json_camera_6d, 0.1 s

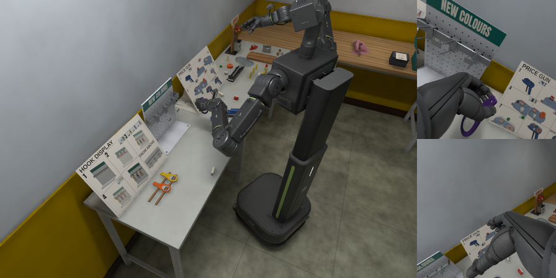R 199 -576 1438, -79 59 18, -30 -61 73, 81, tips 13 -10 103, 18 89 104, 3 90 105, -11 90 102, -24 88 86. L -37 -224 1579, 4 -35 94, 98 -15 -10, 14, tips 13 -26 104, 20 -52 105, 5 -53 105, -9 -36 47, -18 -35 43. Base. Camera 1154, 0 -71 -70
{"right": {"position": [0.199, -0.576, 1.438], "rotation": [-0.540, -0.521, -0.661, -0.300, -0.614, 0.730], "gripper": 0.081, "thumb": [0.013, -0.010, 0.103], "index": [0.018, 0.089, 0.104], "middle": [0.003, 0.090, 0.105], "ring": [-0.011, 0.090, 0.102], "little": [-0.024, 0.088, 0.086]}, "left": {"position": [-0.037, -0.224, 1.579], "rotation": [-0.179, -0.925, -0.336, 0.983, -0.153, -0.102], "gripper": 0.014, "thumb": [0.013, -0.026, 0.104], "index": [0.020, -0.052, 0.105], "middle": [0.005, -0.053, 0.105], "ring": [-0.009, -0.036, 0.047], "little": [-0.018, -0.035, 0.043]}, "base": [0.000, 0.000, 0.000]}

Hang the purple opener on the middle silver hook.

{"right": {"position": [0.199, -0.576, 1.438], "rotation": [-0.541, -0.521, -0.661, -0.300, -0.615, 0.730], "gripper": 0.081, "thumb": [0.013, -0.010, 0.103], "index": [0.018, 0.089, 0.104], "middle": [0.003, 0.090, 0.105], "ring": [-0.011, 0.090, 0.102], "little": [-0.024, 0.088, 0.086]}, "left": {"position": [-0.039, -0.204, 1.592], "rotation": [-0.159, -0.878, -0.452, 0.977, -0.206, 0.058], "gripper": 0.000, "thumb": [0.014, -0.036, 0.101], "index": [0.019, -0.046, 0.103], "middle": [0.005, -0.047, 0.103], "ring": [-0.009, -0.036, 0.046], "little": [-0.018, -0.034, 0.044]}, "base": [0.000, 0.000, 0.000]}
